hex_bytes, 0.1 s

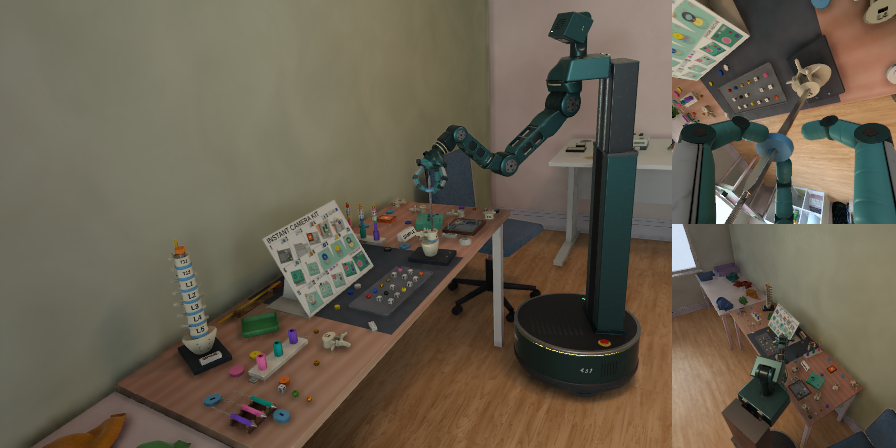R 294 569 1848, -23 90 -37, 97 24 -3, 41, tips 0 -28 137, 26 15 139, -24 14 136. Base. Camera 841, -4 33 94, 99 12 0

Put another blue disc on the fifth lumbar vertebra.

8448248938217D4800D45800800800800800800800800800800800800
